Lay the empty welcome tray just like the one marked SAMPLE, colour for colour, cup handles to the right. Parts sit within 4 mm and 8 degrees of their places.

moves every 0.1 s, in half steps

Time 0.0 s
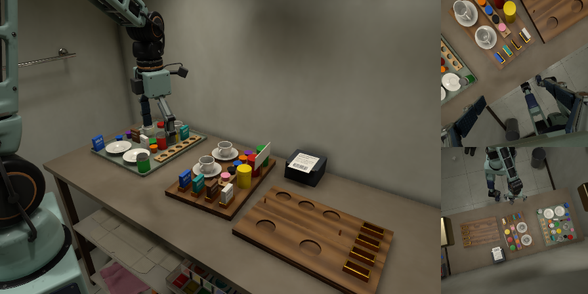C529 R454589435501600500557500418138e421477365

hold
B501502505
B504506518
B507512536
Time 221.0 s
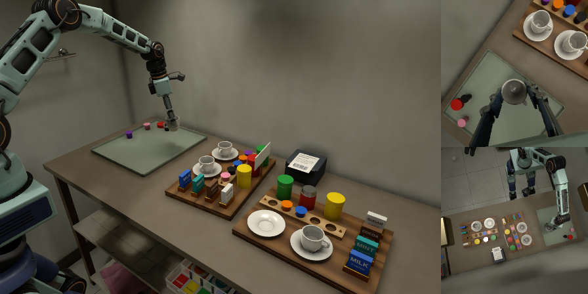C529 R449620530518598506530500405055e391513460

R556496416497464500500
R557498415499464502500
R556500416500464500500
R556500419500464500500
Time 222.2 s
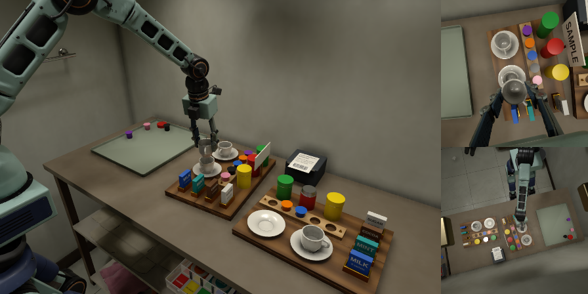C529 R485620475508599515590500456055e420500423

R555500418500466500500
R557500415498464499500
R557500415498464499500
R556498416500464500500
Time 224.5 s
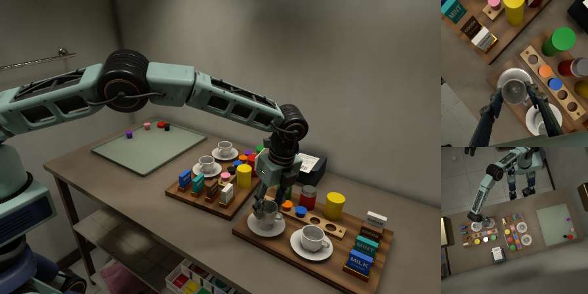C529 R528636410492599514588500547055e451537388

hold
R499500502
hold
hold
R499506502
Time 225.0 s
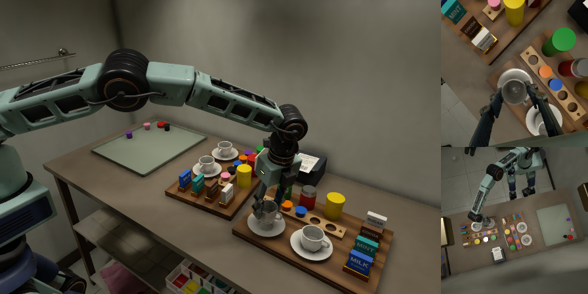C529 R528636410492599514588500547055e451537388

R499512502
R499522502
R500524500
R500518500
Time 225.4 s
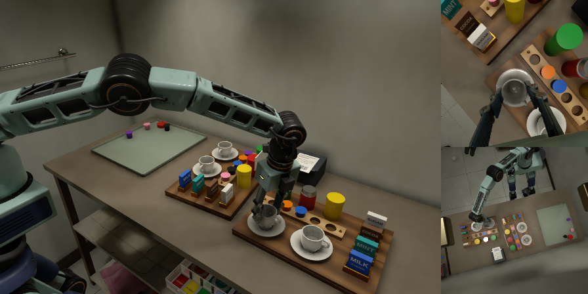C529 R528641410492599514588500547055e452539388

R501510498
R500504500
R500502500
hold
hold
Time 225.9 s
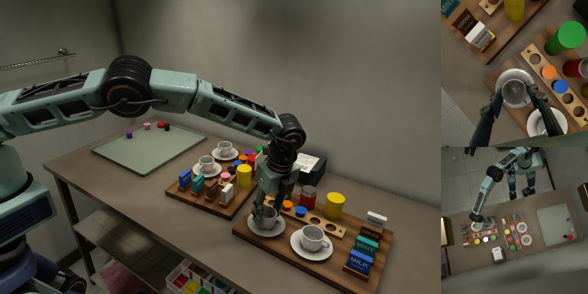C529 R528642410492599514588500547055e452540388

R500500500502500501510
R500500500502500501507
hold
hold
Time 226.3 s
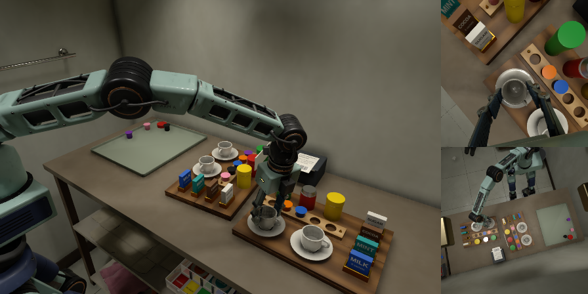C529 R528642410492599515588500547062e452541388

R500498500
R500494500
R500482500
R500468500
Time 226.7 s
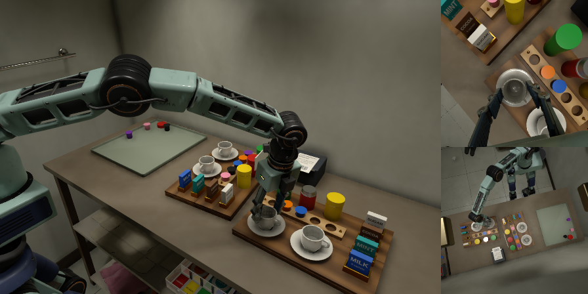C529 R528639410492599515588500547063e452540388

R497450503
R492430506500502500500
R477430525500504500500
R452452551500508500500
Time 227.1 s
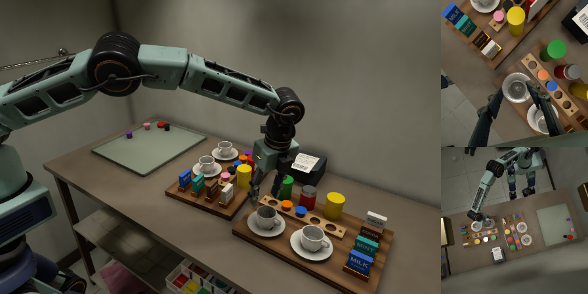C529 R526627413493599515589499546062e449530388

R433478572499510502481
R428488575499510502500
R428494578500512500500
R428496578500512500500
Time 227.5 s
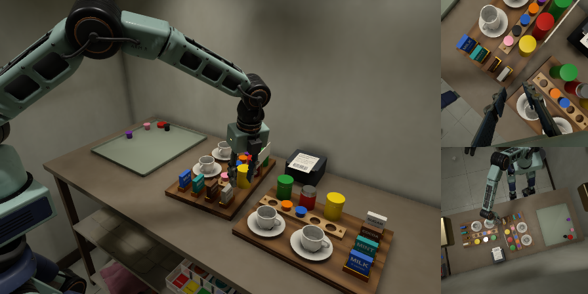C529 R511623429494599516592499538044e440514394

R429498576499510502500
R429500576500510503500
R428500578502512501500
R429500576500512500500
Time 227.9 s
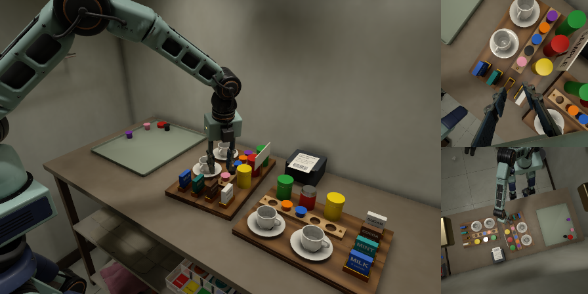C529 R494623448496599516596499529044e433505401

R429500576500510500500
R429500576502510501500
R429500576502512501500
R429500576500512500500
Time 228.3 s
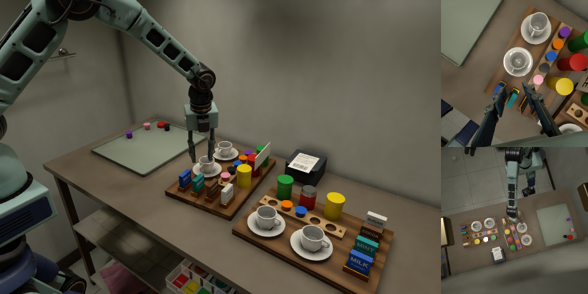C529 R479623465497599517598499521044e426500410

R428500578500510500500
R431498578500510500500
R431500575500512503500
R431500575502512501500
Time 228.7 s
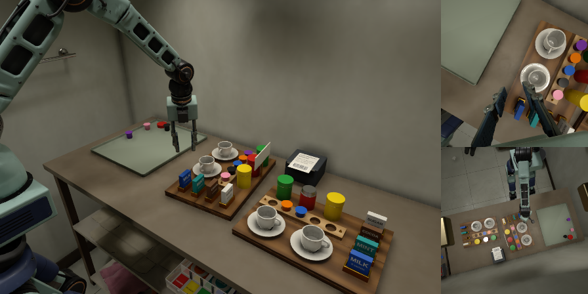C529 R465623480498599517599499513044e419497420

R429500576500510500500
R431500578500510500500
R432500576500512500500
R429500576502512501500
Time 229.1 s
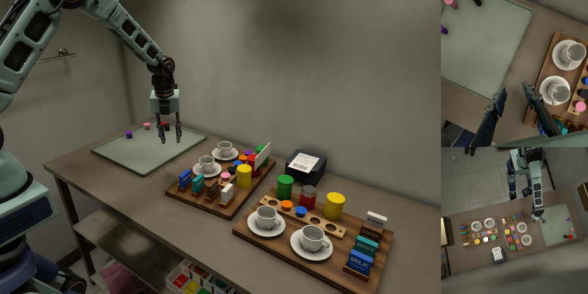C529 R448623499500599517600499504044e411497430

R429500576502510501500
R429500576500510500500
R429500576500512500500
R430500579500512500500
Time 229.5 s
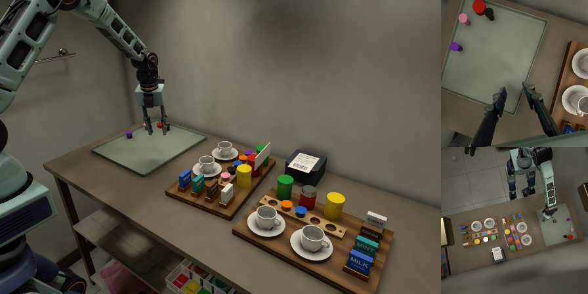C529 R433623516501599517600499495044e402498440

R431500578500510500500
R431500575501510498500
R428498578503512500500
R428500578502512501500
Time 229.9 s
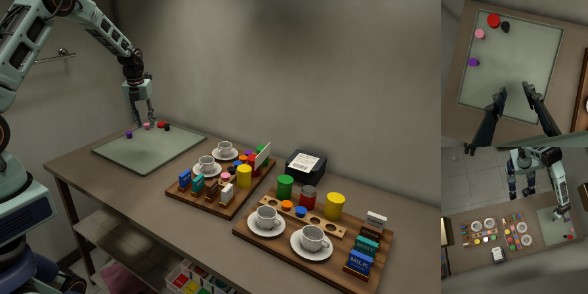C529 R417623533503598517599499486044e393503451

R432502576500510500500
R431504578501510498500
R429508576501512498500
R431514575502512501500
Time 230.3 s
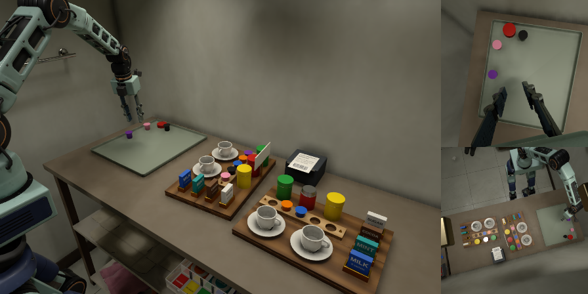C529 R404624548505598517598499479044e384511461

R435528573502510501500
R440544570500510500500
R450556557501508498500
R465564539503506500500
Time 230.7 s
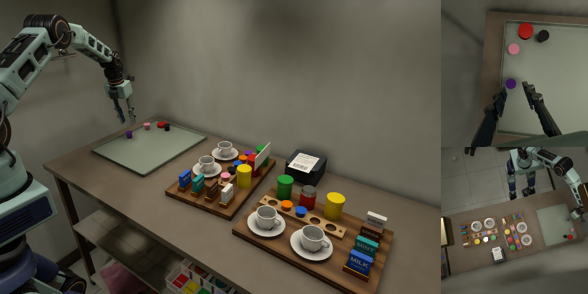C529 R390634564506599516596499472044e376526472

R481558520
R492542509
R500522503
R502508501
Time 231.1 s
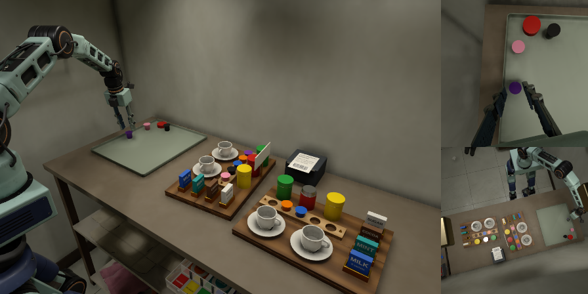C529 R388642565506598517596499471044e375534475

hold
hold
hold
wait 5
R500514500
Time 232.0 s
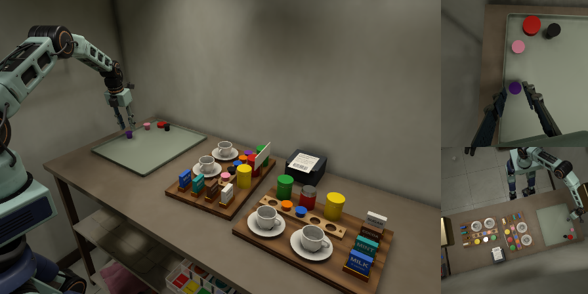C529 R388642566506598517596499471043e375534475

R498526499
R498528499
R500520500
R502510501
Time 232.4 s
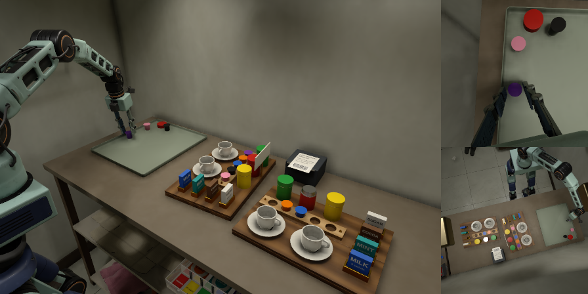C529 R388648565506598517596499471044e375537476

hold
hold
R498502499500500500488
hold
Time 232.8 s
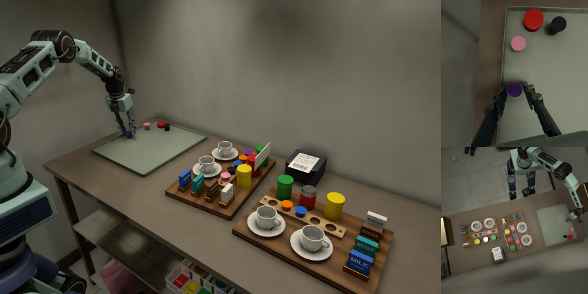C529 R388648565506598517596499471039e375537476

R500500500
hold
hold
hold
R500488500
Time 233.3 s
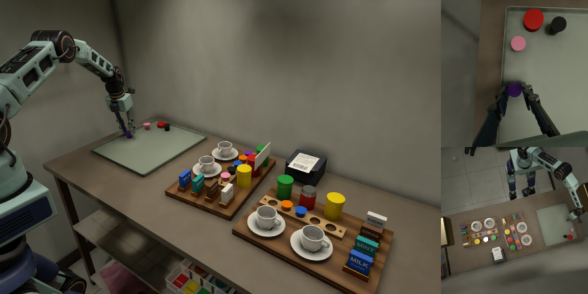C529 R388648565506598517596499471034e375537476

R500474500
R498452499
R498432499
R503412497
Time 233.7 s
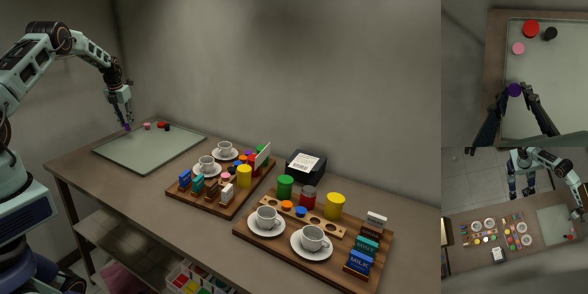C529 R388636565506598517596499471034e374531474

R510402490500502500500
R523404478500506500500
R539414465497510500500
R556432451497514500500
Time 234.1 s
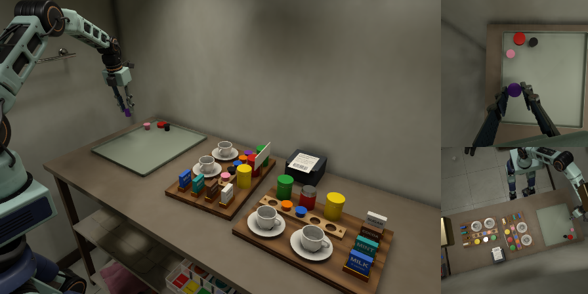C529 R394616560507598517594499466034e376517467

R568450439500516500500
R574468432500518500500
R577480431499518502500
R578490430497518500500
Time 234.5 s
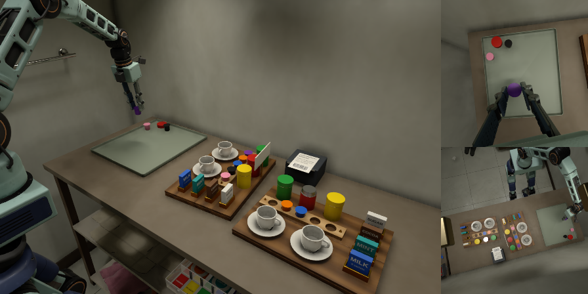C529 R411610545509598516589500453034e381505457

R581496430498518499500
R578500430498520499500
R578500430499520502500
R580500431499518502500
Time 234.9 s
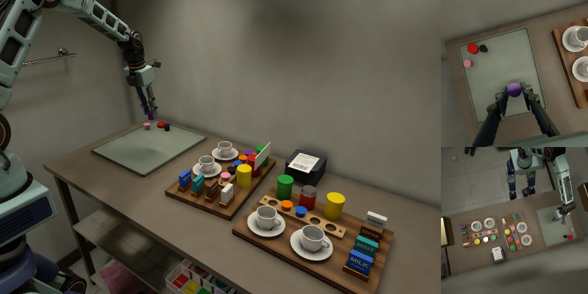C529 R426609531510598515582500443034e386499450

R580500431498518499500
R577500431498518499500
R577500431500520500500
R581500430500520500500
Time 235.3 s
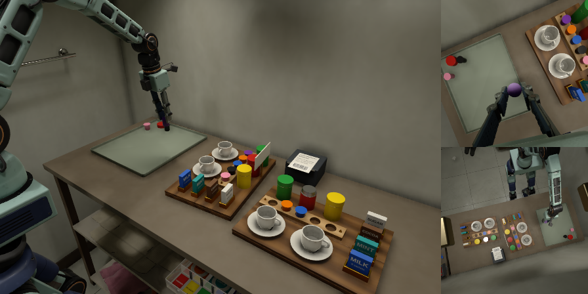C529 R445609514513598513572500430034e392496443

R580500431498518499500
R578500430498518499500
R578500430498520499500
R578500430500520500500
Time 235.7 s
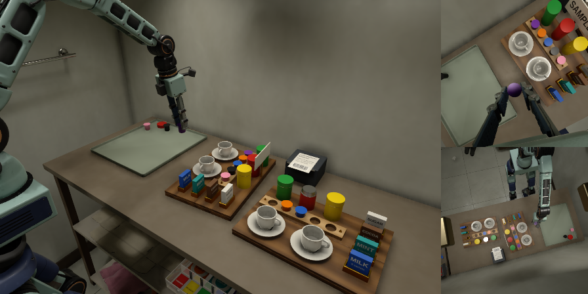C529 R462609499515598510561499421034e398494438

R580500431500518500500
R581500430498518499500
R581500430498520499500
R578500430500520500500
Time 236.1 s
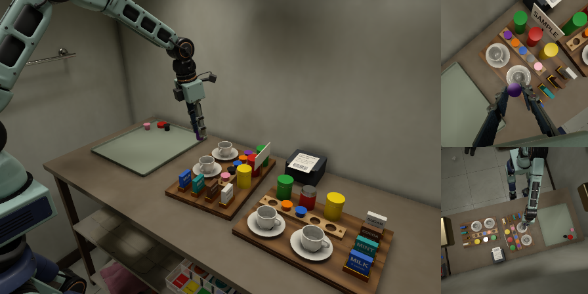C529 R480609483516598508549499413034e405496434

R577498431500518500500
R578498430500518500500
R580500431501518498500
R580500431500518497500
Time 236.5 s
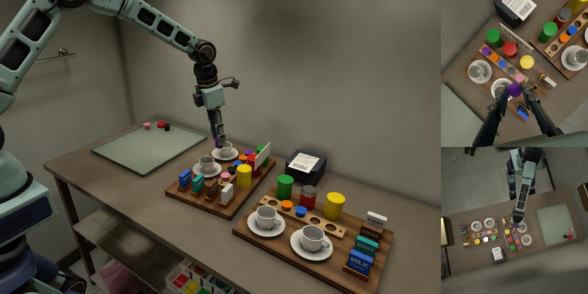C529 R495609469517598506538499408034e413498430

R581500430498520499500
R580500431500520500500
R578504430500518500500
R578510430500518497500
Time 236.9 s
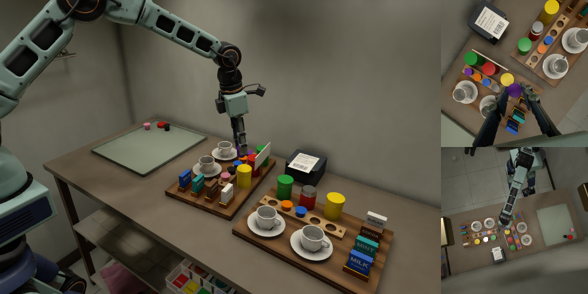C529 R514610452517598503523499403034e423505426

R579518433500518497500
R576532436500518500500
R571546439500516500500
R560566449500514497500
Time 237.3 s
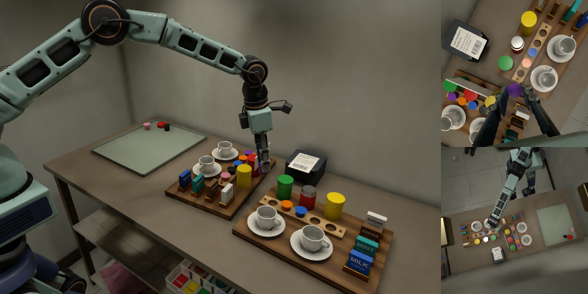C529 R530618438517598501510499401034e435516422

R549580460500512497500
R530582476
R517574486501504498500
R507554495
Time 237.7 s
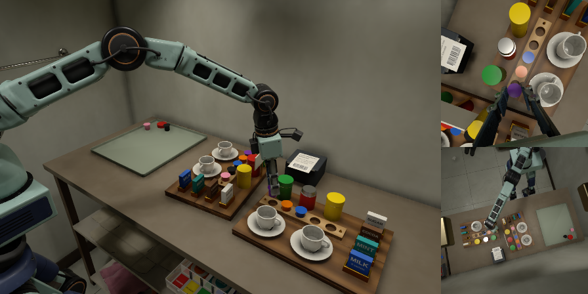C529 R536635433518598500505499400034e443529420

R503534500
R502516501
hold
hold
hold
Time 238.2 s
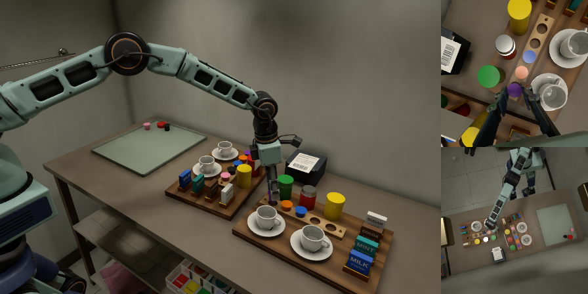C529 R536638433518598500505499400034e444532420

hold
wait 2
R500506500
R502514501
R502522501
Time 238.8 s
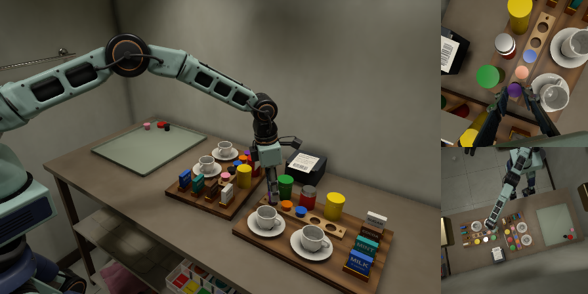C529 R536640433518598500505499400034e444533420

R502524501
R502518501
R500512500
hold
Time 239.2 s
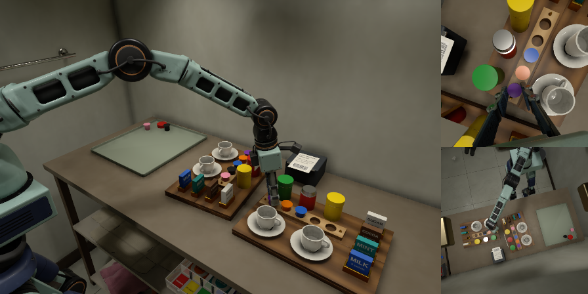C529 R536643433518598500505499400034e445535420

hold
hold
R500500500499500502508
hold
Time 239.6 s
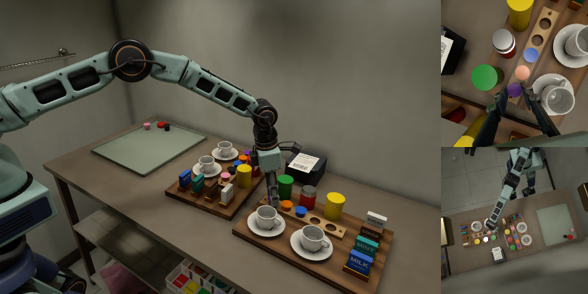C529 R536643433518598500505499400039e445536420

R500500500500500500500
hold
R500498500
R500494500
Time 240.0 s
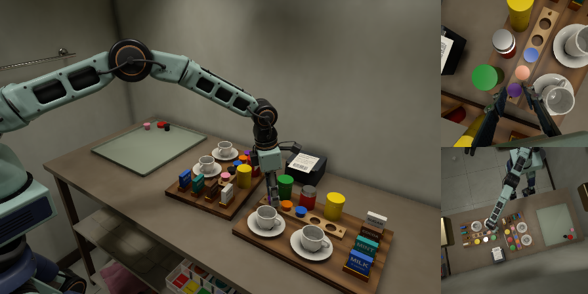C529 R536643433518598500505499400042e445536420

R500482500
R499468502
R497448503
R495424506500498500500
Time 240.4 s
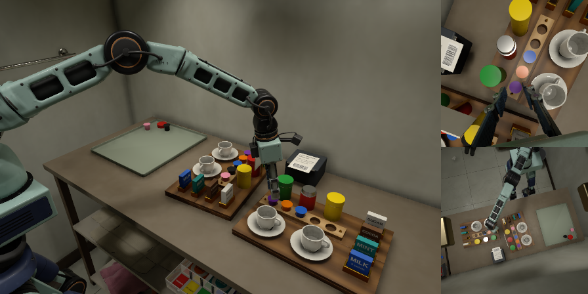C529 R536634434518598500505499400042e444531420

R490406512500496500500
R481400520500496500500
R469408534500492497500
R456422550501488496500e447434524
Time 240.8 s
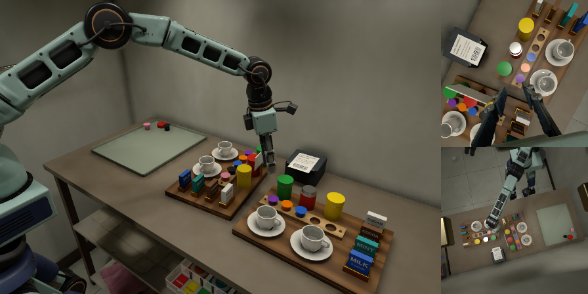C529 R531614439520598501510499401042e437518421

R444444565501486496500e443440528
R435470576499484494500
R432490579499482494500
R428498581501480496500
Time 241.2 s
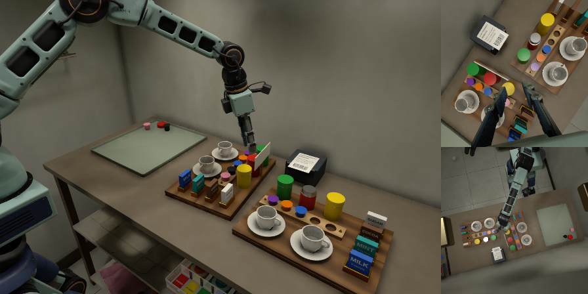C529 R517608456524597505523499403042e424506427

R428500581501480496500
R430500579502482494500
R429500584502482494500
R427500582502482494500
